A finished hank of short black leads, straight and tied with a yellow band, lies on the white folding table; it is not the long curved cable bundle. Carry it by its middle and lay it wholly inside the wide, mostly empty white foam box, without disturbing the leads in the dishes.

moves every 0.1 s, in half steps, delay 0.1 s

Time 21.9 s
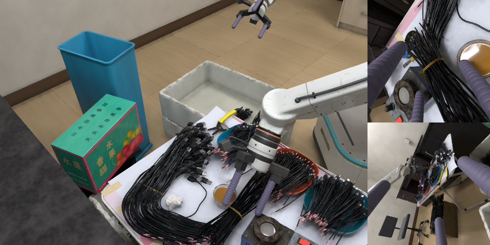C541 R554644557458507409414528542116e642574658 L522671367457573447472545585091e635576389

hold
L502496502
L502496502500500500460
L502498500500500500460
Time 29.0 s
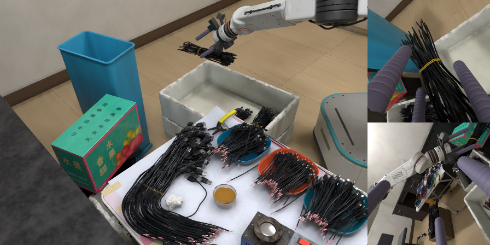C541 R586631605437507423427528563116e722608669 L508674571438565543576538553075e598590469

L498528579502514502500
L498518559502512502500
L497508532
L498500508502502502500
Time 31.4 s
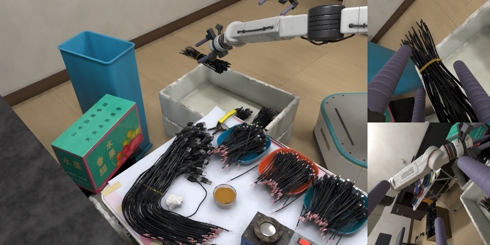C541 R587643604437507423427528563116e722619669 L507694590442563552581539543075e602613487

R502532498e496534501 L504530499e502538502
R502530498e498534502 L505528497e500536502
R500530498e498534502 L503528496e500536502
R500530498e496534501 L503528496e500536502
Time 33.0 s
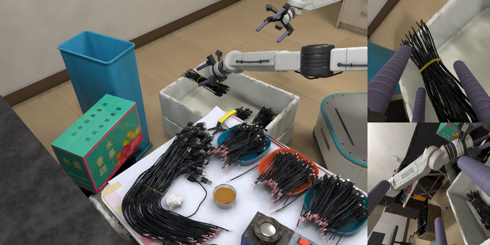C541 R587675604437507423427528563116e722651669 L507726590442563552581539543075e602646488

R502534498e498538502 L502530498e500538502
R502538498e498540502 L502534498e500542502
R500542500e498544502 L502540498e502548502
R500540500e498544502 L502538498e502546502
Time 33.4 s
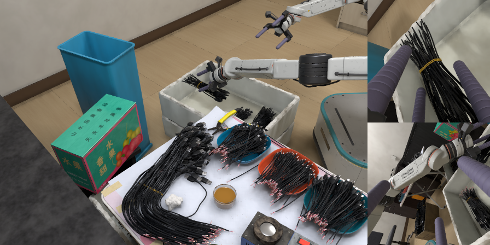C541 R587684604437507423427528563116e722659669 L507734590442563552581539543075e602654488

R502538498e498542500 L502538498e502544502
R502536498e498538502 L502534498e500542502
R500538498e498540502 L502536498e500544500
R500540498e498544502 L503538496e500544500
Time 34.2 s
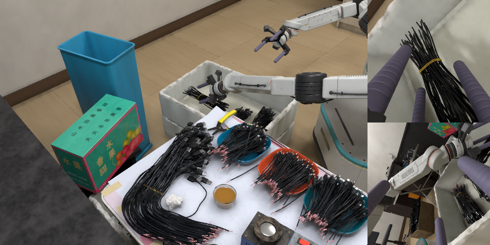C541 R587702605437507423427528563116e722678669 L507753590442563552581539543075e602673488

R502516498e500526500 L502514498e498524498
R502506500
hold
hold
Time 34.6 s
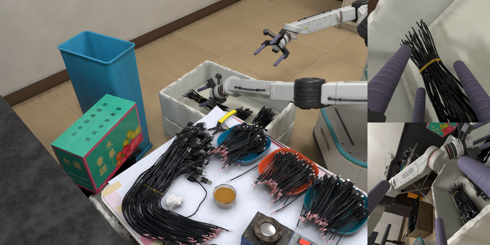C541 R587706605437507423427528563116e723683669 L507757589442563552581539543075e602677487

L504498501
hold
hold
L500506498
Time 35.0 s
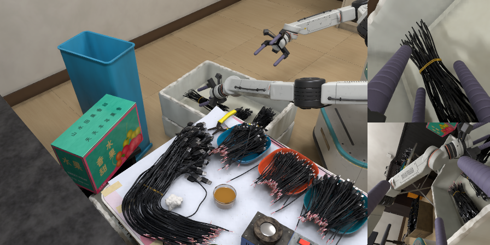C541 R587706605437507423427528563116e723683669 L507757590442563552581539543075e602677487

L500520500
L502532502
L500536502
L500536502
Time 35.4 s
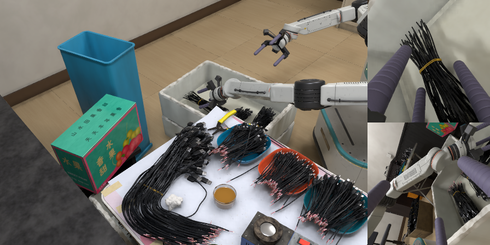C541 R587706605437507423427528563116e723683669 L507762590442563552581539543075e603681489

L500532502
L500520500
L502506500
hold
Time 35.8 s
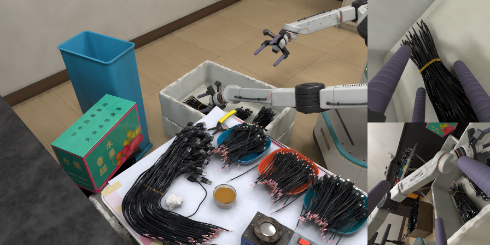C541 R587706605437507423427528563116e723683669 L507769591443563552582539543075e606688494

L500498498
L500498498502500502523
hold
hold
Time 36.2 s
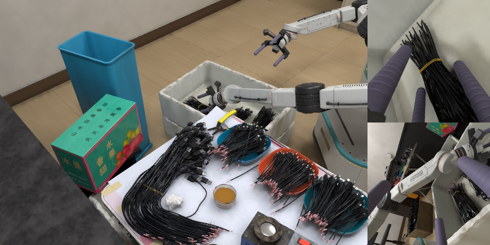C541 R587706605437507423427528563116e723683669 L507769591443563552582539543078e606688494

L500498500500500500500
hold
L502488498
L502472498
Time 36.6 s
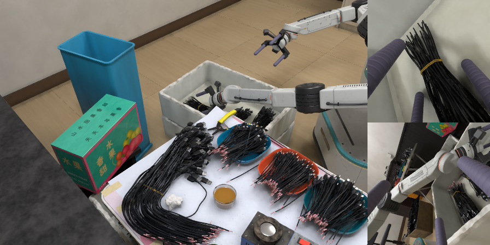C541 R587706605437507423427528563116e722683669 L506769591443563552582539543098e607689494

L502448498
L505426497
L508410493
L513404488
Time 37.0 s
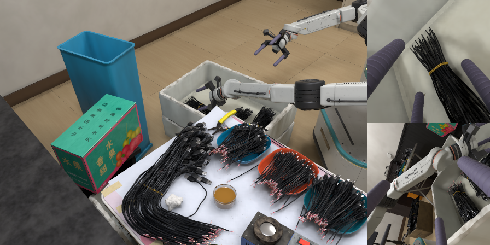C541 R587706605437507423427528563116e722683669 L506759591442563552581539543098e603680490

L515404489
L515408489
L514426491
L510446492
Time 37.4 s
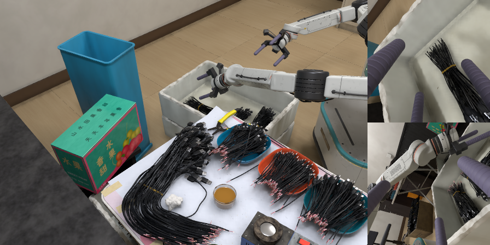C541 R587706605437507423427528563116e722683669 L509739588442563552581539543098e599663481

L505470495
hold
L502498498
hold
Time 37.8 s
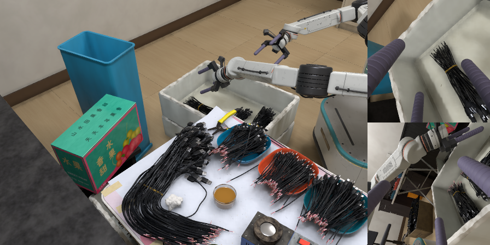C541 R587706605437507423427528563116e722683669 L510732587442563552582539543098e599658478

hold
hold
hold
hold
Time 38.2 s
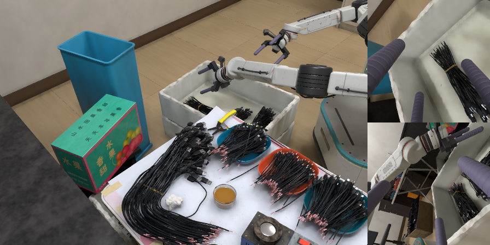C541 R587706605437507423427528563116e722683669 L510732587443563552582539543098e599657478

hold
hold
hold
hold
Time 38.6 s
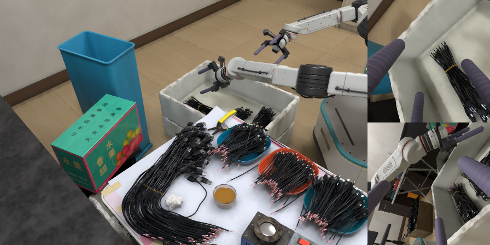C541 R587706605437507423427528563116e722683669 L510732587443563552582539543098e599657478

done
